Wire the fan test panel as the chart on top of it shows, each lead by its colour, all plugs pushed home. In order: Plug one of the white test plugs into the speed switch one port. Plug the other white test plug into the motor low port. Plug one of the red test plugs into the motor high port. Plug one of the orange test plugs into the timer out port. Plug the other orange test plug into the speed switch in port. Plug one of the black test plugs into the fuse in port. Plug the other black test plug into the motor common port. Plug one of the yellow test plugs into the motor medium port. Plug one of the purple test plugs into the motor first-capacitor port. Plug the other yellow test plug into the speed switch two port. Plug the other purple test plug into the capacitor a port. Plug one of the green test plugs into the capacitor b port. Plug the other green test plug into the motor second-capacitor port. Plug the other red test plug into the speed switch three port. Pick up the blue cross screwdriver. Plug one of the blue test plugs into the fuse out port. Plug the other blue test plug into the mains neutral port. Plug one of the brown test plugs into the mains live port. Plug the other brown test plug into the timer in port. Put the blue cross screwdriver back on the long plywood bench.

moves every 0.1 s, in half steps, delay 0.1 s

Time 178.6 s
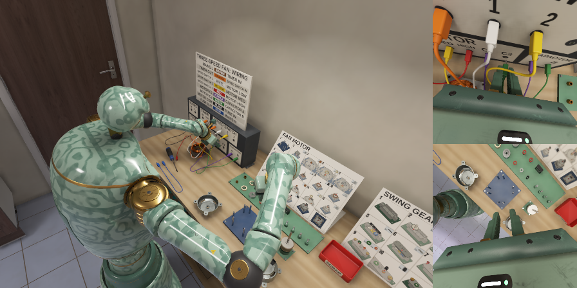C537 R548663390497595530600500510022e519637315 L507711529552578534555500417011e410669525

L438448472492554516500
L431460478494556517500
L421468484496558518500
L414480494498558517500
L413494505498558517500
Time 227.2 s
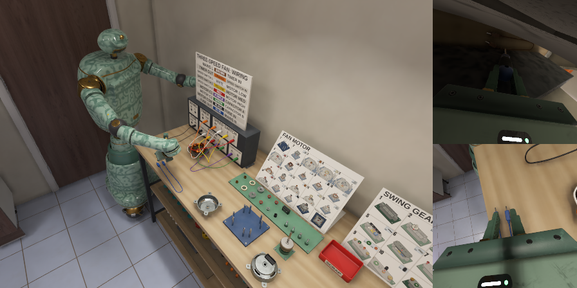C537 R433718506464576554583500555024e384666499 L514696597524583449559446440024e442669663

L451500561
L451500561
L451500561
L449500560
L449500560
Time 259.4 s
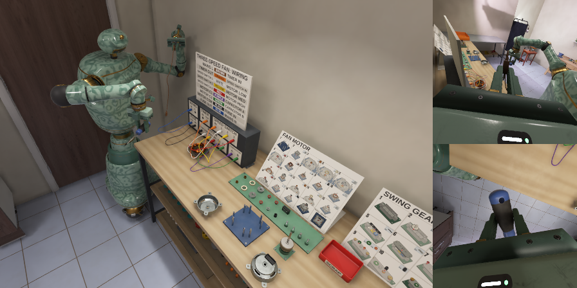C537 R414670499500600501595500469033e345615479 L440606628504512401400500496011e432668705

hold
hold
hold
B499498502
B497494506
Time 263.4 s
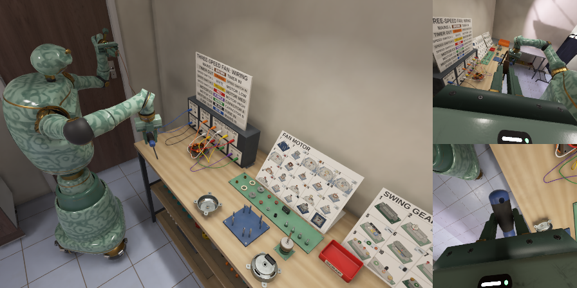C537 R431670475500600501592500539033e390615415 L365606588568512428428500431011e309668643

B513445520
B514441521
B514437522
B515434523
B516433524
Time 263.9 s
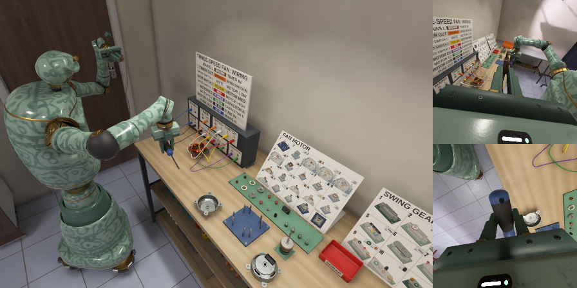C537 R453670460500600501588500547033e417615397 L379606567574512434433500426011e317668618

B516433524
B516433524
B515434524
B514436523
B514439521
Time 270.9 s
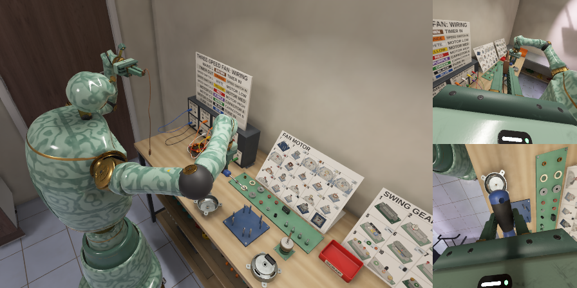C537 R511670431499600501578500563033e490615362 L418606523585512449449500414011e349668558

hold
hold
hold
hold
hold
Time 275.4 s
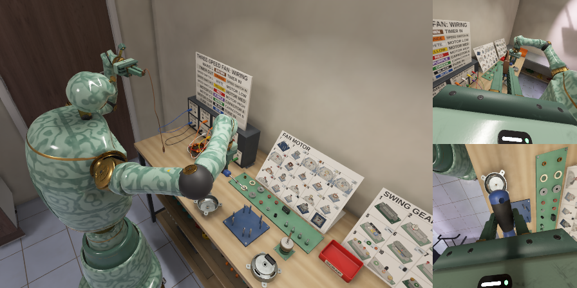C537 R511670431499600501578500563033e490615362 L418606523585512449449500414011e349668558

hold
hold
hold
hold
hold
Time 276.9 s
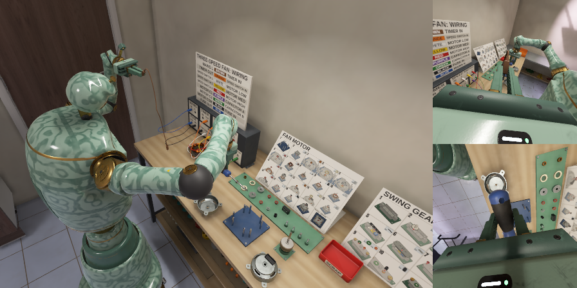C537 R511670431499600501578500563033e490615362 L418606523585512449449500414011e349668558

hold
hold
hold
hold
hold
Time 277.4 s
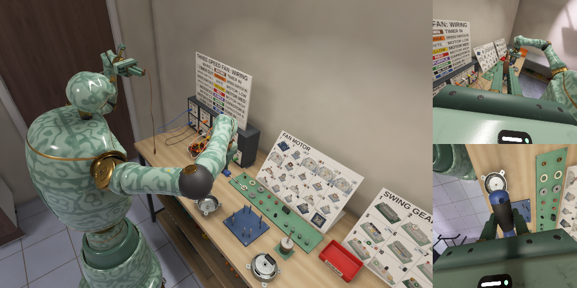C537 R511670431499600501578500563033e490615362 L418606523585512449449500414011e349668558

hold
hold
hold
hold
hold
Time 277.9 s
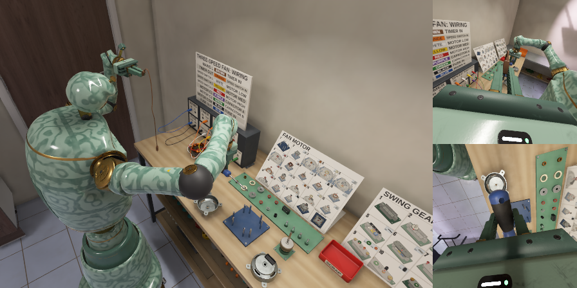C537 R511670431499600501578500563033e490615362 L418606523585512449449500414011e349668558

hold
hold
hold
hold
hold
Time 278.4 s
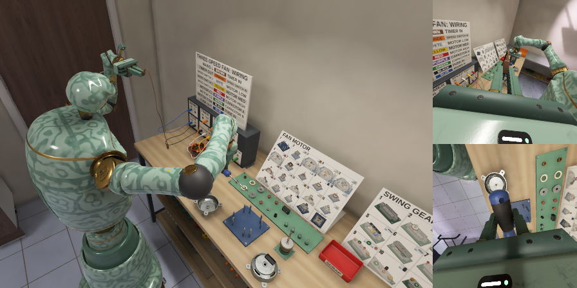C537 R511670431499600501578500563033e490615362 L418606523585512449449500414011e349668558

L524500483506500510500
L552498465511500519500
L574498451514500522500e563430512
L583498447514500522500e581430503
L574498453514498522500e572428497
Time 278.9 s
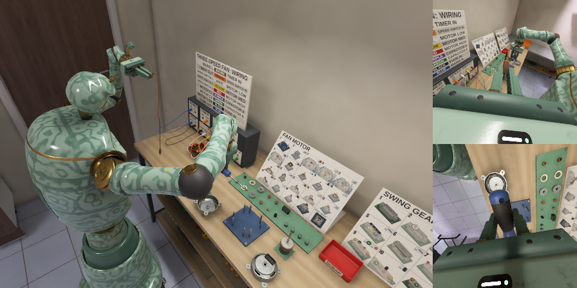C537 R511670431500600500578500563033e490615362 L430606515582528450448500415011e357657561

L553502463514500522500
L524522483515508520500
L501546503515516520500
L491568514518522527500
L488582516525528532500
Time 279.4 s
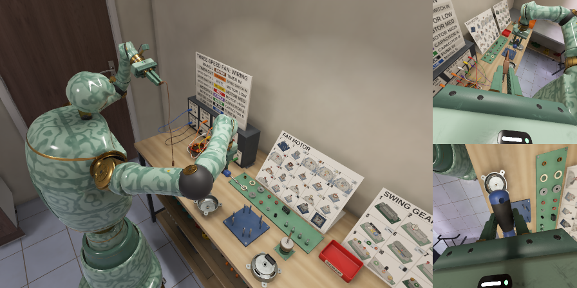C537 R511670431499600501578500563033e490615362 L439613510570551450441500419011e368645560

L485586517529530532500
L482586518530530530500e500492500
L476584522533530529500e500492500
L470582526532530526500e497494501
L466578528526530519500
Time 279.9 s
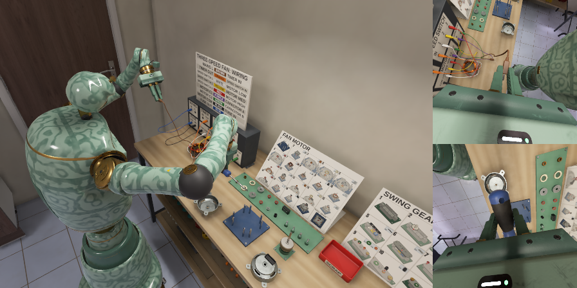C537 R511670431499600501578500563033e490615362 L434637515537580453421500439011e367644561

L464576529519530511500
L460576532511530505500
L460576532504530502500
L460574532500530500500e453538502
L461574530502530501500e451532501
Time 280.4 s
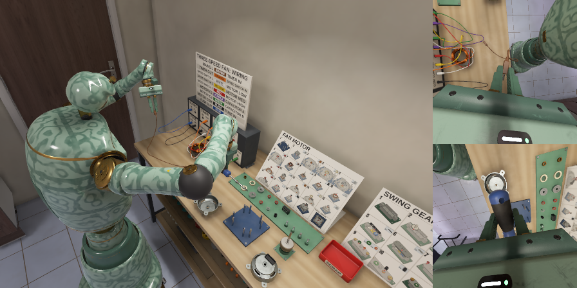C537 R511670431499600501578500563033e490615362 L424659524517587455406500465011e359652562

L461574530502530501500e453524500
L461576530500530500500e457526497
L460574532500528500500e458524495
L460574532502528501500e462520495
L460574532502530501500e468520493
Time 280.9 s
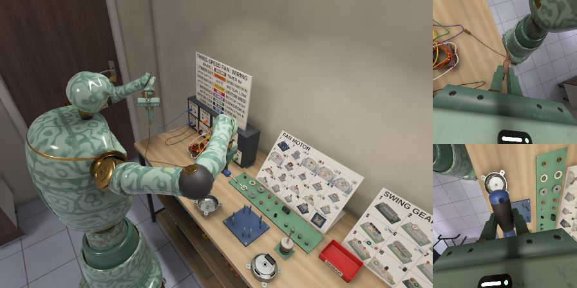C537 R511670431499600501578500563033e490615362 L413680533504587452400500492011e346660561

L461574535501530498500e469516494
L463574535501530498500e472516493
L465576536502530501500e481516493
L470574539502530501500e492516494
L480576541503530499500e503522493
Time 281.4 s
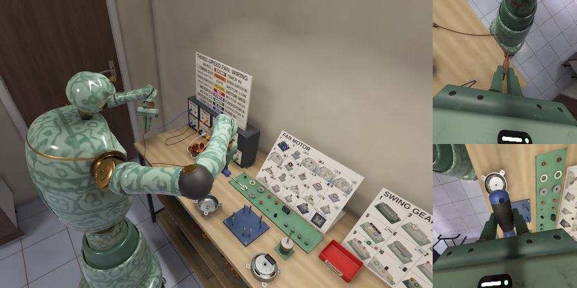C537 R511670431499600501578500563033e490615362 L403701542489587453402500521011e338664559

L494576546501530498500e520522494
L505574549503528499500e537524493
L520574547503524499500e548524492
L528570542503520499500
L529558536
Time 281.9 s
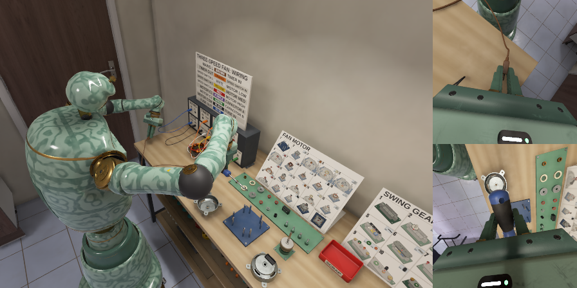C537 R511670431500600501578500563033e490615362 L403722555477587456411500546011e345671557

L527544526504504497500
L518524513
L507506503503500499511
hold
hold
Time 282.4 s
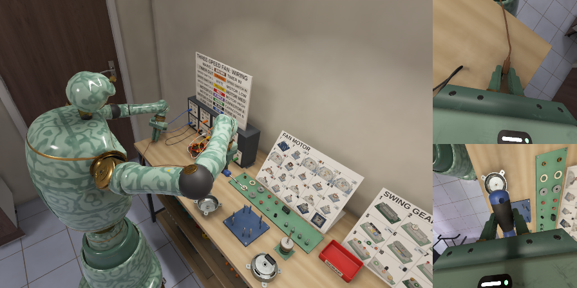C537 R511670431499600501578500563033e490615362 L408730560476588458413500549016e355676554

hold
L500496500
L498478499
L498458499
L497446496500496500500
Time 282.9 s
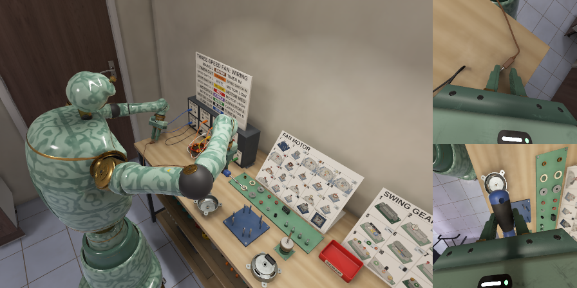C537 R511670431499600501578500563033e490615362 L408726560477588459413500549022e354675555

L495446496497490501500
L496464498497470501500
L498482499496448500500
L498492499495438502500
L498494499495436502500
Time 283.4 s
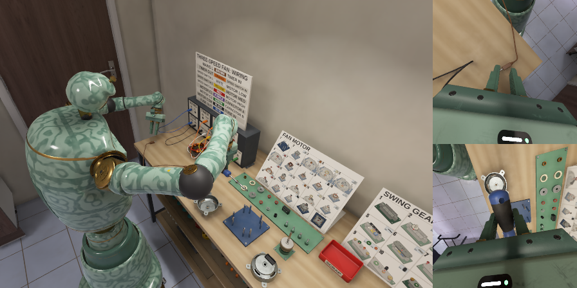C537 R511670431499600501578500563033e490615362 L407717559489587452402500522022e348668558

L498494499496436500500
L498492499494436499500
L498492499495436497500
L498494499496436498500
L496494498495436497500
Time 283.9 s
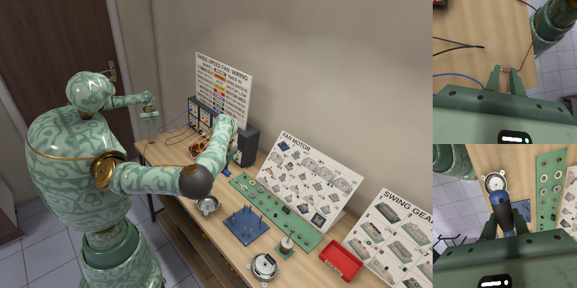C537 R511670431499600501578500563033e490615362 L407716559520585451408500462022e332667557

L497494496495436497500
L499492497497436496500
L498492499497436496500
L497494496495436496500
L497496496497436496500
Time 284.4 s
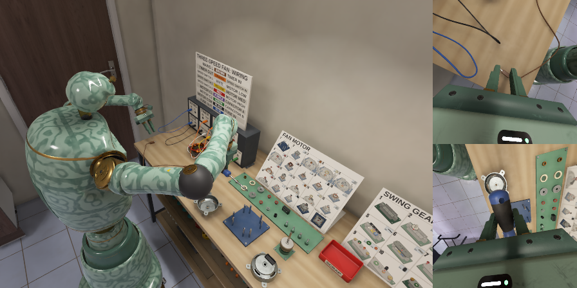C537 R511670431499600501578500563033e490615362 L407714559547583470447500415022e314659554

L495496496497436496500
L496496494498436495500
L496498494500436496500
L496500494500436496500
L496500494500436496500
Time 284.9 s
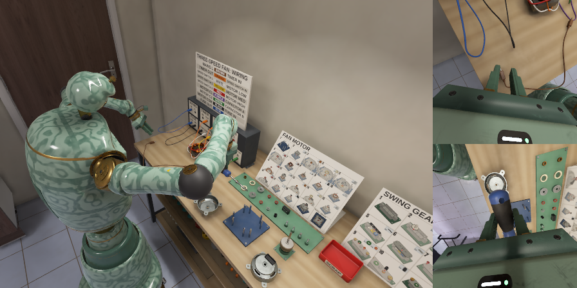C537 R511670431499600501578500563033e490615362 L406714557559581503505500400022e305649551

L498502495500436496500
L499502497500436496500
L499504497502434496500
L499504497504434497500
L497504496504436497500
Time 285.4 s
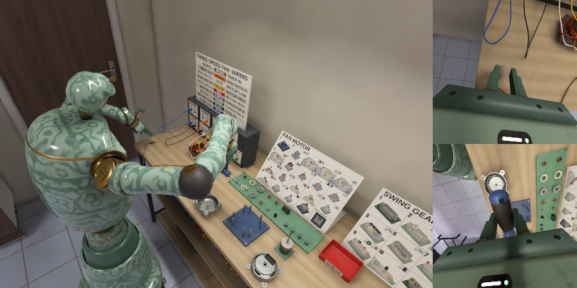C537 R511670431499600501578500563033e490615362 L406714556551579535556500417022e308657551

L496504494503442499500
L496508494503454499500
L503514504502474501500
L506518514
L506512514
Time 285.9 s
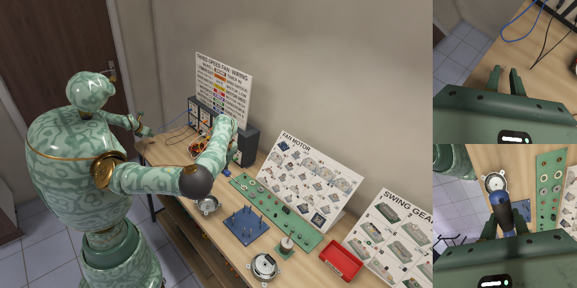C537 R511670431499600501578500563033e490615362 L406716555532576556587500450022e320678549

L503506508500500500500
hold
hold
hold
L498504499500508500500
L496510500500518500500
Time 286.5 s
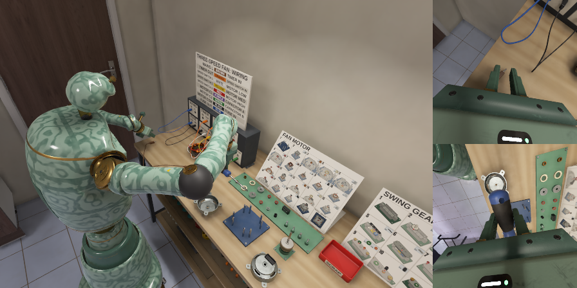C537 R511670431499600501578500563033e490615362 L407718557532577556587500451022e320678549

L493514501500526500500
L491518500500532500500
L492520498500534500500
L494518499501534498500
L494518499501534498500
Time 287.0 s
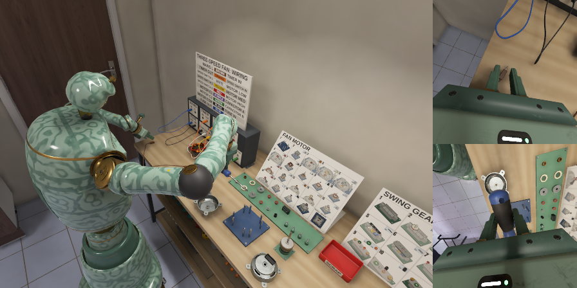C537 R511670431499600501578500563033e490615362 L405722557542577548575500433022e312669549

L496520500498534499500
L497522501498528499500
L499524502500522500500
L500528500500514500500
L500528500
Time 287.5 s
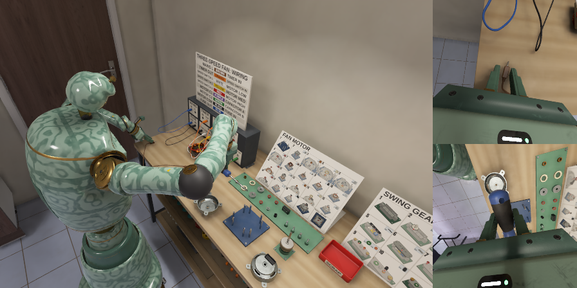C537 R511670431499600501578500563033e490615362 L404729558555577533551500414022e307661550

L500518500
L500512500500498500478
hold
hold
L500512500497500501500
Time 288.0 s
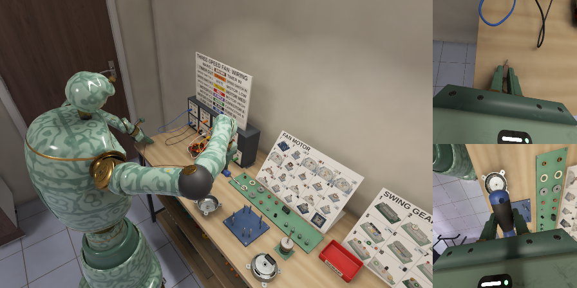C537 R511670431500600501578500563033e490615362 L404731558557576533549501413011e307662549

hold
hold
L500484500
L502454501
L509420504500496500500
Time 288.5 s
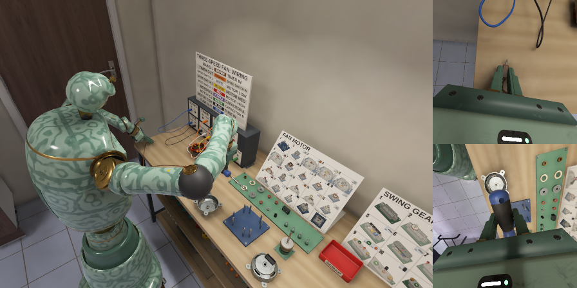C537 R511670431499600501578500563033e490615362 L404730557556576532549500413011e307661549

L516408508500494500500
L536414517500494500500
L557426530500494500500
L571442536500494500500
L578456540500494500500
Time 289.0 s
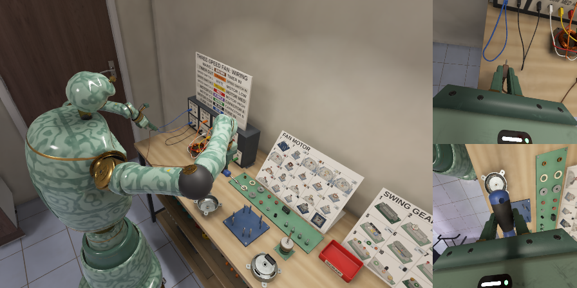C537 R511670431500600501578500563033e490615362 L412709562555577534553500415011e311659552

L582462542500492500500e591544519
L584464543501492498500
L584464543503494499500
L584464543503494499500
L583468544501492498500
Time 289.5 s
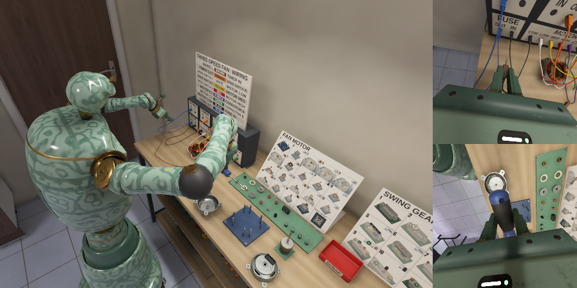C537 R511670431500600501578500563033e490615362 L437697575552577537558500419011e335670557

L582474546501492498500
L574486544
L561496543
L542500533501498498500
L525500523
